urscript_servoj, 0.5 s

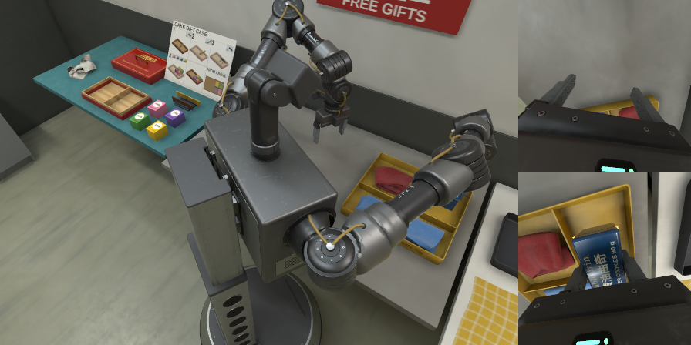R joints 101 -4 -128 42 -71 35 111, 676 -125 96, 0 0 -100, 45 -89 0, 56. L joints 123 35 -120 130 -66 14 -88, 423 242 161, 0 0 -100, 100 0 0, 100. Torso joints 679. Base. Camera -172 -494 979, 26 62 -74, 91 -42 -4
servoj([1.7557, -0.0655, -2.2314, 0.7316, -1.2345, 0.6146, 1.9417]) # right
rq_move(126) # right
servoj([2.1500, 0.6072, -2.0879, 2.2710, -1.1489, 0.2519, -1.5440]) # left
rq_move(24) # left
set_torso([0.679])
set_base([0.000, 0.000, 0.0000])

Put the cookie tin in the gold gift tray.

servoj([1.7383, -0.1035, -2.2865, 0.6545, -1.2302, 0.6749, 1.9140]) # right
rq_move(149) # right
servoj([2.1396, 0.6082, -2.0942, 2.2485, -1.1482, 0.2540, -1.5672]) # left
set_base([0.008, 0.000, 0.0128])
